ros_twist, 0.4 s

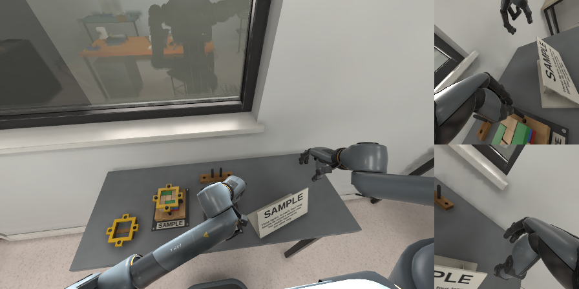R 448 -406 994, -1 1 -100, 100 -1 -1, 62, tips 16 8 123, 27 86 125, 6 86 125, -13 40 66. L 407 -120 927, 7 -6 -100, -75 65 -9, 1, tips 17 -38 123, 24 -54 125, 6 -56 124, -13 -42 57. Base. Camera 130 -11 1517, 68 -9 -72, -13 -99 0

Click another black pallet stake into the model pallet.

right_twist: {linear: {x: 0.000, y: 0.000, z: 0.000}, angular: {x: 0.00, y: 0.00, z: 0.00}}
right_gripper: {position: 0.062}
right_thumb: {thumb_x: 0.000, thumb_y: 0.000, thumb_z: 0.000}
right_index: {index_x: 0.000, index_y: 0.000, index_z: 0.000}
right_middle: {middle_x: 0.000, middle_y: 0.000, middle_z: 0.000}
right_ring: {ring_x: 0.000, ring_y: 0.000, ring_z: 0.000}
left_twist: {linear: {x: 0.000, y: 0.012, z: -0.020}, angular: {x: 0.00, y: 0.02, z: 0.00}}
left_gripper: {position: 0.000}
left_thumb: {thumb_x: 0.000, thumb_y: 0.000, thumb_z: 0.000}
left_index: {index_x: 0.000, index_y: 0.000, index_z: 0.000}
left_middle: {middle_x: 0.000, middle_y: 0.000, middle_z: 0.000}
left_ring: {ring_x: 0.000, ring_y: 0.000, ring_z: 0.000}
cmd_vel: {linear: {x: 0.000, y: 0.000}, angular: {z: 0.000}}
